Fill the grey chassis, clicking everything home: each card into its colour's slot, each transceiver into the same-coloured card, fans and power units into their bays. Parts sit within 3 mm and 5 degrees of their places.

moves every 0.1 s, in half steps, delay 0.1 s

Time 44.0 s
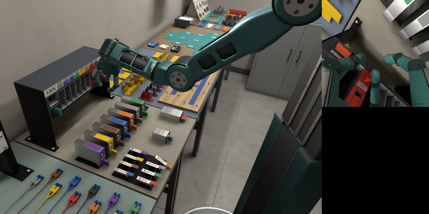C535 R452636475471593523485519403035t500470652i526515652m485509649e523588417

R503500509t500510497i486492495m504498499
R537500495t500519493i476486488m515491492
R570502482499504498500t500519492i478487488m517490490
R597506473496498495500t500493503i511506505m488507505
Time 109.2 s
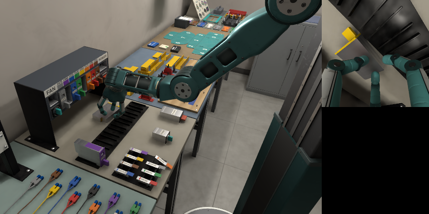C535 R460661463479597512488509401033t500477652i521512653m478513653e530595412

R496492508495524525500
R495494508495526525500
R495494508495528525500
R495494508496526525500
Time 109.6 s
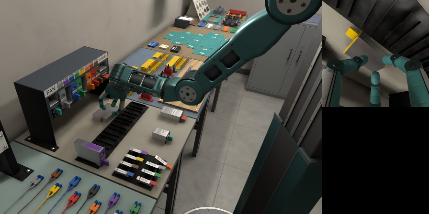C535 R459658465465593513471502404034t500475652i521512653m478513653e533597412

R495494508496526525500
R495494508496526525500
R495496508495526525500
R493494509495526525500
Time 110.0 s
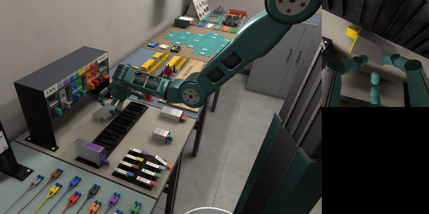C535 R457657467452586518453493412034t500475652i521512653m478513653e536599411

R493494509495526525500
R494496507496526525500
R494496507496526525500
R494494507496526525500
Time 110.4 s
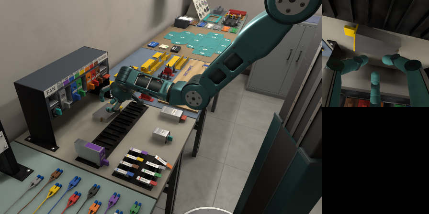C535 R456655469441576526440480423034t500475652i521512653m478513653e538600411

R494494507495524525500
R494494507496522523500
R494496507496520518500
R496498506497516514500
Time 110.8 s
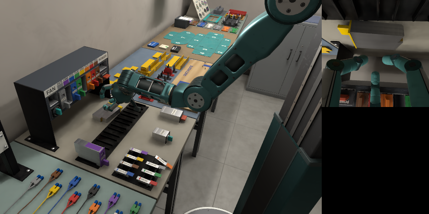C535 R454654471433566535432466435034t500475652i521512653m478513653e539601410

hold
hold
R502500499500500500500
hold
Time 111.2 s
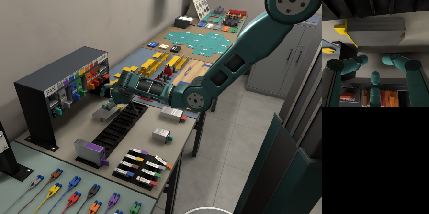C535 R453653471432562539430460440034t500475652i521512653m478513653e539601410

R500500500t500497500i502501500m502499501
Rt500493502i505503502m504498499
Rm505497498
Rt500493501i505503501m505497498
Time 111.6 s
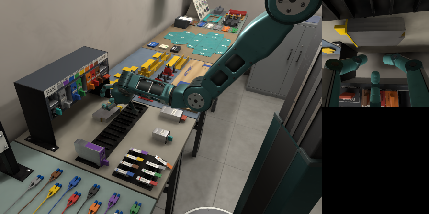C535 R454653471432562539430460441037t500472653i523513653m479512653e539601410

Rt500493501i505503501m504498499
Rt500493501i505503501m503498499
Rt500493501i505503501m503498499
Rt500493501i505503501m503498499
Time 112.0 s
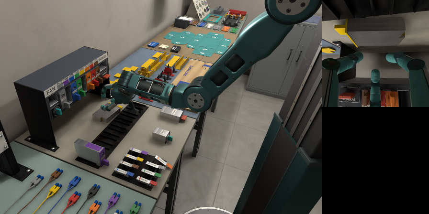C535 R454653471432562539430460440043t500463655i530517655m484509651e539601410

Rt500493501i505503501m503498499
Rt500493500i505503501m503498499
Rt500493500i505503501m503498499
Rt500493500i505503500m503498499
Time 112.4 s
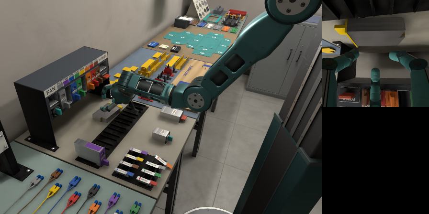C535 R454653471432562539430460440051t500454656i535520656m488507650e539601410

Rt500493500i505503500m503498499
Rt500498499i502501499m502499500
Rt500493500i505503500m503498499
Rt500493499i505503500m503498498
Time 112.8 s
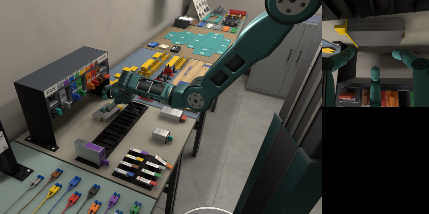C535 R454653471432562539430460440058t500446655i541523656m491505649e539601410

Rt500493499i505503500m504498498
Rt500493499i505503500m503498499
Rt500493499i505503500m503498499
Rt500493499i505503500m503498499
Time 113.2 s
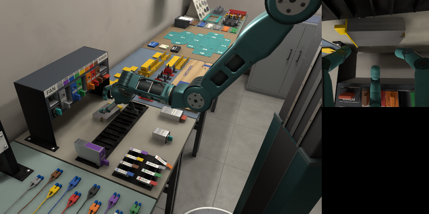C535 R454653471432562539430460440065t500438654i546527656m495503647e539601410

Rt500494499i505503499m503498498
Ri505503499m503498498
Rt500497499i505503499m503498498
Rt500498500i505503499m503498499
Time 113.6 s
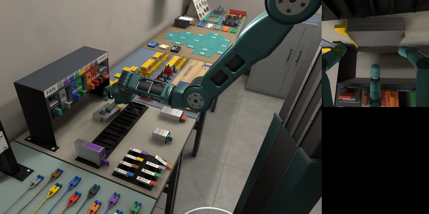C535 R454653471432562539430460440072t500430653i552530656m499501646e539601410

Ri505503499
Rt500499500i505503499m502499499
Ri505503499
Ri505503499
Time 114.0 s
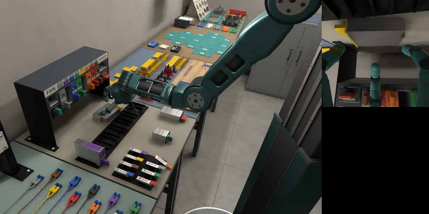C535 R454653471432562539430460440078t500428653i558534655m501499644e539601410

Ri505503499
Ri505503499
Ri504503499
Ri504502499
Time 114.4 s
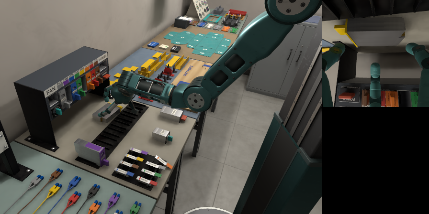C535 R454653471432562539430460440083t500427653i564537654m502499644e539601410

hold
hold
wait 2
R485510506
R471522513
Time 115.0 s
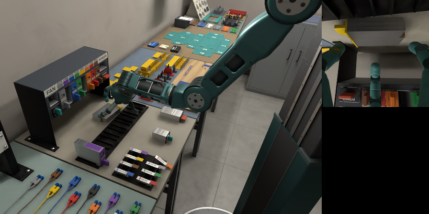C535 R453653471432562539430460440086t500427653i568539653m502499644e539601410

R463526516
R468526516
R476522511
R486516507
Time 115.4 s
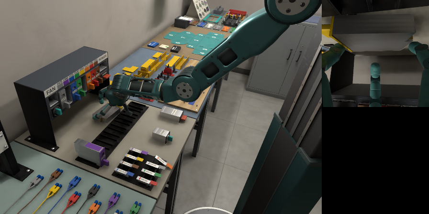C535 R446659475432562539430460440086t500427653i568539653m502499644e531595414

R491514503
R491512503
hold
hold
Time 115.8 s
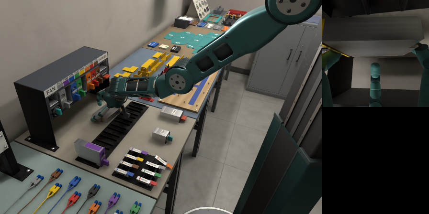C535 R444662476432562539430460441086t500427653i568539653m502499644e525590417

hold
hold
Rt500508501i495497501
hold
